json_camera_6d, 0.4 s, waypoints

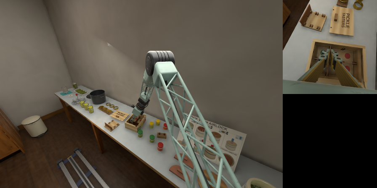R -103 305 1086, -38 72 58, 45 -40 80, 3. Base. Head 0 27. Camera 830, 0 -89 -45
{"arm": {"position": [-0.103, 0.305, 1.086], "rotation": [-0.807, -0.564, 0.176, 0.454, -0.401, 0.796], "gripper": 0.003}, "base": [0.000, 0.000, 0.000], "head": [0.000, 0.466]}

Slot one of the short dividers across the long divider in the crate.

{"arm": {"position": [-0.103, 0.320, 1.092], "rotation": [-0.807, -0.563, 0.176, 0.455, -0.404, 0.794], "gripper": 0.000}, "base": [0.000, 0.000, 0.000], "head": [0.000, 0.465]}
